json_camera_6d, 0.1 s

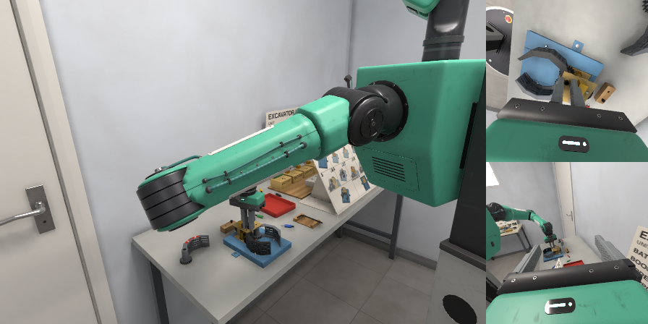R 375 -264 1166, -87 25 -43, -49 -29 82, 110. L 19 212 880, 6 95 30, -84 -12 54, 14. Base. Camera 546, -5 -95 -30
{"right": {"position": [0.375, -0.264, 1.166], "rotation": [-0.082, -0.925, -0.371, -0.487, -0.288, 0.825], "gripper": 0.110}, "left": {"position": [0.019, 0.212, 0.880], "rotation": [-0.545, 0.287, -0.787, -0.836, -0.117, 0.536], "gripper": 0.014}, "base": [0.000, 0.000, 0.000]}

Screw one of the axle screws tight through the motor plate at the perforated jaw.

{"right": {"position": [0.375, -0.264, 1.166], "rotation": [-0.081, -0.925, -0.372, -0.487, -0.289, 0.825], "gripper": 0.110}, "left": {"position": [0.019, 0.212, 0.880], "rotation": [-0.546, 0.287, -0.787, -0.835, -0.117, 0.537], "gripper": 0.000}, "base": [0.000, 0.000, 0.000]}
